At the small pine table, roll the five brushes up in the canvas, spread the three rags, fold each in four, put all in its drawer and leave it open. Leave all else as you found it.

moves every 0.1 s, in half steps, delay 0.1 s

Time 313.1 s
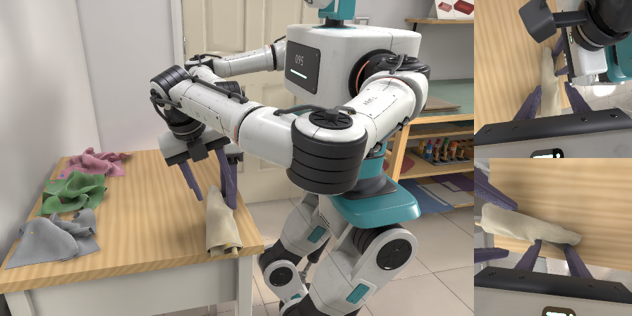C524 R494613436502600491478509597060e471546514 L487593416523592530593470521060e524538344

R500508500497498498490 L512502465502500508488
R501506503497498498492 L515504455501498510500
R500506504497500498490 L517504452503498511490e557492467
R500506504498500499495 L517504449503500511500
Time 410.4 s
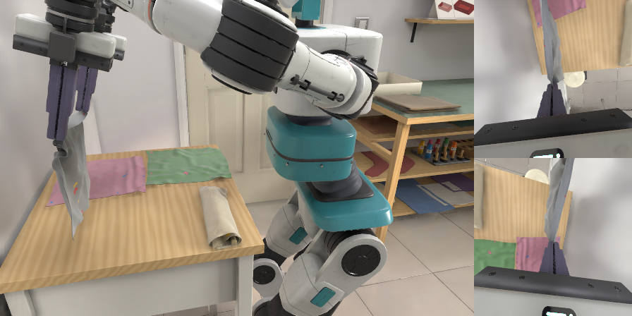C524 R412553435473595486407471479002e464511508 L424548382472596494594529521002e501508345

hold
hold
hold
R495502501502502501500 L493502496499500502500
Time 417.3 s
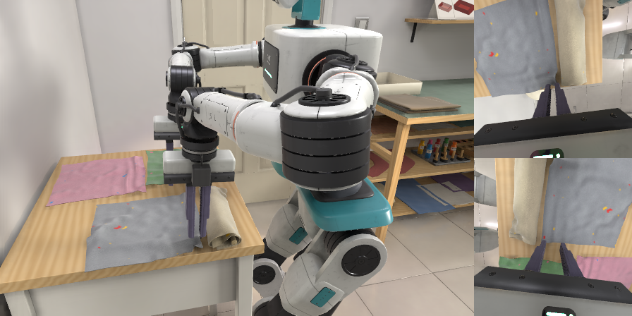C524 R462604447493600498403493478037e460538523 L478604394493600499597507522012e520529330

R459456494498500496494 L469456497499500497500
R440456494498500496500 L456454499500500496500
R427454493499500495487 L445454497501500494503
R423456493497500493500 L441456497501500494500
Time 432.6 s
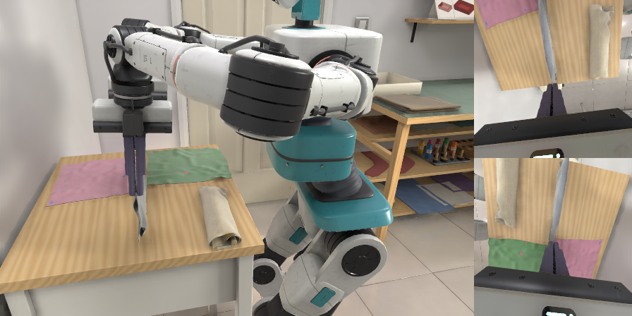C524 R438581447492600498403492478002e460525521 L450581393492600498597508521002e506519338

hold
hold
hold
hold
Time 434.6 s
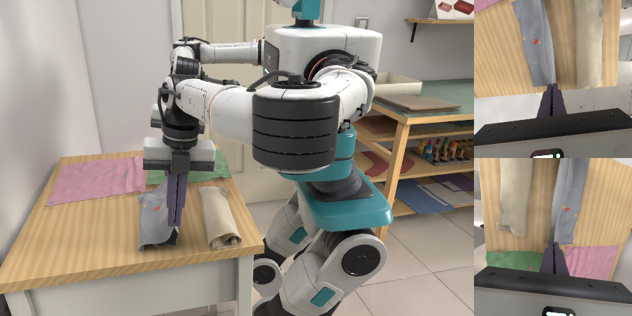C524 R456601450478597495405478478002e460535528 L467601396487599497597513522002e513526333

R528530508499502506500 L528528508
R526528507499500506500 L525528508499500502500
R524526507499498506500 L524528507
R522524506499500506500 L522526506
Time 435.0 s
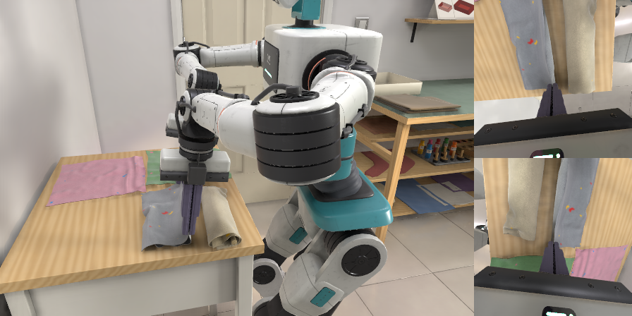C524 R462608452474596494406473479002e460538529 L474608398486599497597514522002e514529333

R519522507500500504500 L520522505
R516518505500500504500 L516518505
R510512503 L510512503
R503506502 L504506500
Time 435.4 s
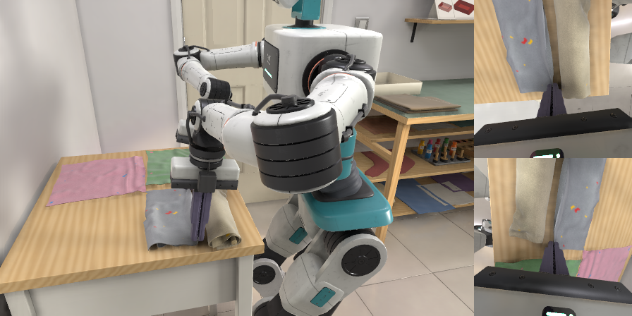C524 R466612453470595493407469479002e461541528 L478612399486599497597514522002e514531332

hold
L500500500
R500500500
R500500500500500500515 L500500500500500500514
R500500500500500500506 L497500501500500500506
R498498499500500500513 L497500501500500500513
L496498500
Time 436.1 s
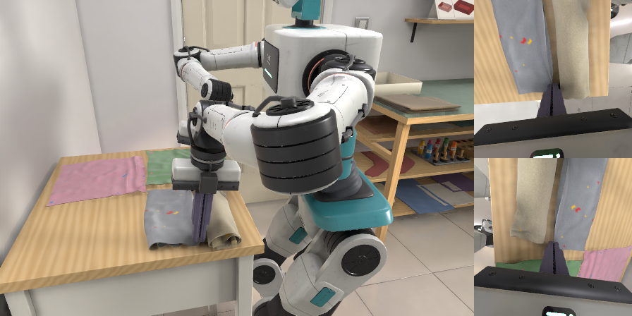C524 R466612453470595493407469479002e461542528 L478612399486599497597514522002e514532333

R498496499500500500513 L497496498
R500496500 L498494499
R502494501500500500509 L500494500500500500512
R502490501 L500492500
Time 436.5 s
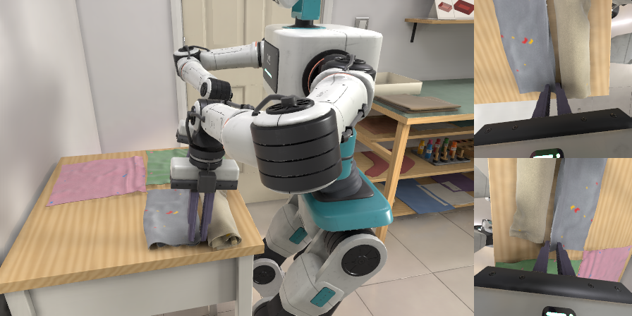C524 R466612453470595493407469479018e461541528 L477612399486599497597514522014e514531332

R502486501501500498500 L500488500501500498500
R504480500501500494500 L500480500502500497500
R506474501502500489500 L500474500501500494503
R506470501503500488500 L500470500501500494500
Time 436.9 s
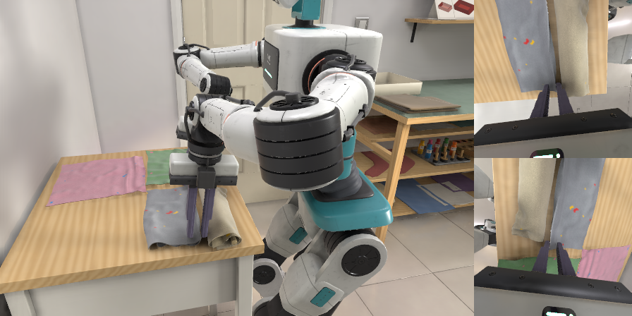C524 R466609453471596493407471479019e460540529 L477610399487599497597513522019e514530332

R503468502504500486504 L502468501501500494500
R501468503503500488500 L501466503501500494500
R499468509503500488507 L498468508501500494505
R493466531503500488500 L491466523501500494500e470476519
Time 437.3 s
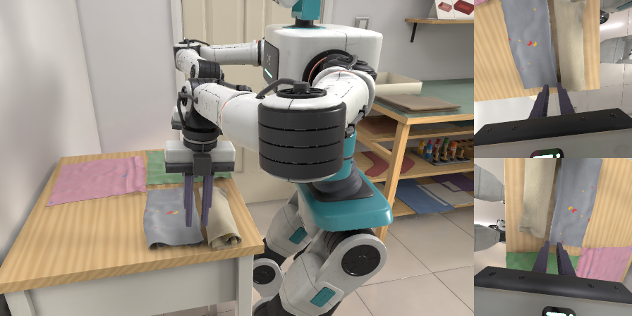C524 R467602454482598496404481479019e460536530 L477602399492600499597508522022e514528332

R486462554503500488512 L484464542501500494504
R479462576503500488500 L476460558500500496500
R477462589503500488503 L473460568500500496504
R477464591503500488500 L472464570500500496500
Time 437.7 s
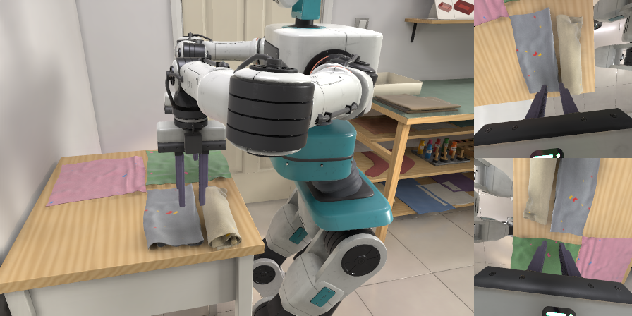C524 R464594465491600498403491478031e462533541 L474594408496600500598504522031e504522338

R478470587505500489500 L474470566500500496500
R481478566504500493500 L479478550
R487486544503500495500 L486486534501500498500
R495492520 L493492515
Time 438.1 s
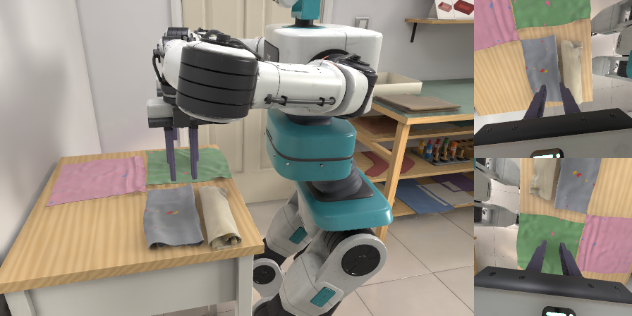C524 R460587483499600499402498478034e468531557 L468587422500600499598500522035e491518350

R499498506501500498505 L498498503502500501504
L500500500
hold
hold
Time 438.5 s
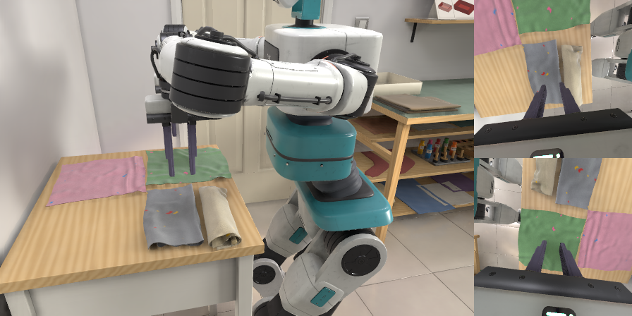C524 R459586486500600500402500478034e469531559 L468586424500600500598500522035e490517352

R500500500502500501505
R500500500500500500497
hold
hold
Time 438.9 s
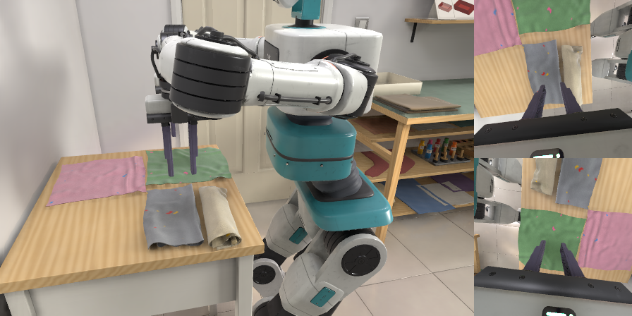C524 R459586486500600500402500478039e469531559 L468586424500600500598500522039e490517352

L500500500500500500503
hold
R501500503 L499500502
R498504511 L499504513e493490512
R497510524 L499510529500500500503e480496525
R494520545 L497518552500500500494e465504542
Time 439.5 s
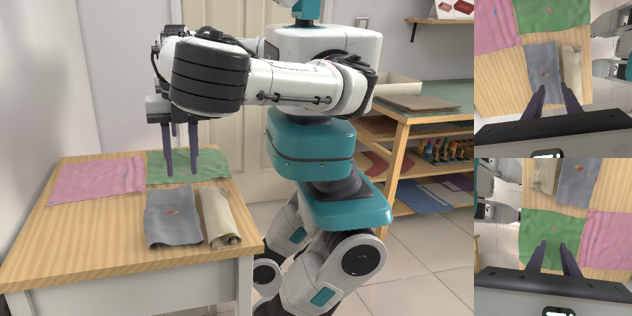C524 R459586487500600500402500478036e469531560 L468586425500600500598500522042e489517353

R490528559 L496528572e453504565
R487534572 L496534588
R487536579 L494538595500500500504
R489540580 L495540597
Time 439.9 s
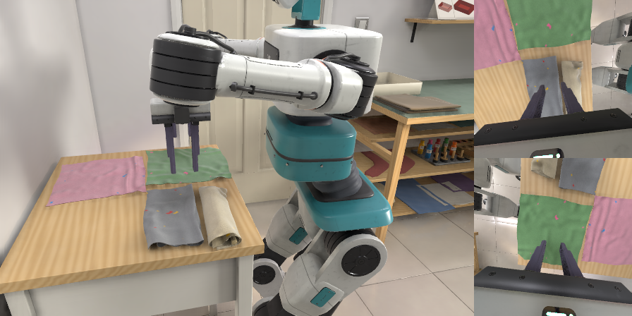C524 R457592499501600500402500478036e477534571 L467592440500600500598500522042e480518366

R489542575502500501500 L495542593
R488542565 L496540580
R491540553 L497540563e483520562
R494536536 L497538543e490514543
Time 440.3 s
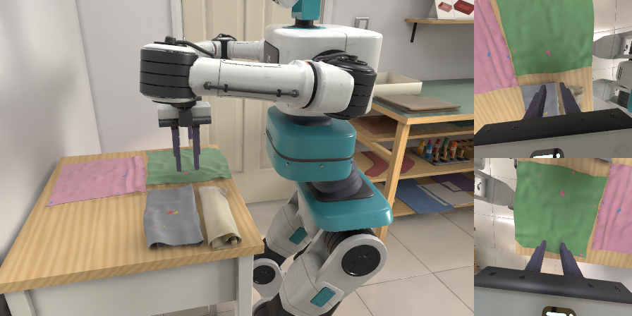C524 R455600514500600500402500478036e488538582 L466600458501600499598500522036e471523386

R495534520 L498534527
R496534514 L500534516
R498532511 L502532513
R499526506 L500526507
